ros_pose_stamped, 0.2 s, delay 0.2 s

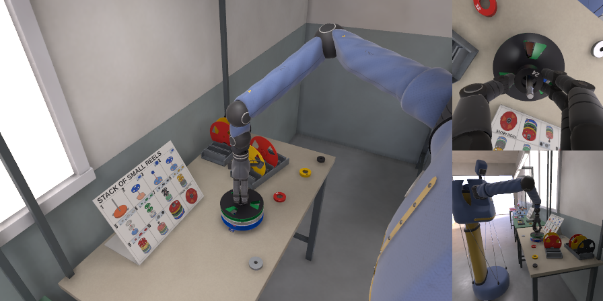R 698 -228 135, -1 1 -100, -43 91 1, 47, tips 0 -35 177, 15 35 178, -15 35 178. Base. Camera 208 611 1040, 45 -68 -58, -85 -52 -4
pose: {position: {x: 0.6975, y: -0.2277, z: 0.1350}, orientation: {x: 0.218, y: -0.976, z: -0.004, w: 0.003}}
gripper: {position: 0.0469}
thumb: {thumb_x: 0.0000, thumb_y: -0.0346, thumb_z: 0.1766}
index: {index_x: 0.0152, index_y: 0.0349, index_z: 0.1780}
middle: {middle_x: -0.0152, middle_y: 0.0346, middle_z: 0.1781}
base: {forward: 0.0000, left: 0.0000, turn_left: 0.000}

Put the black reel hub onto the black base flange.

pose: {position: {x: 0.6969, y: -0.2273, z: 0.1273}, orientation: {x: 0.218, y: -0.976, z: -0.004, w: 0.000}}
gripper: {position: 0.0320}
thumb: {thumb_x: 0.0000, thumb_y: -0.0198, thumb_z: 0.1726}
index: {index_x: 0.0152, index_y: 0.0248, index_z: 0.1754}
middle: {middle_x: -0.0152, middle_y: 0.0235, middle_z: 0.1754}
base: {forward: 0.0000, left: 0.0000, turn_left: 0.001}
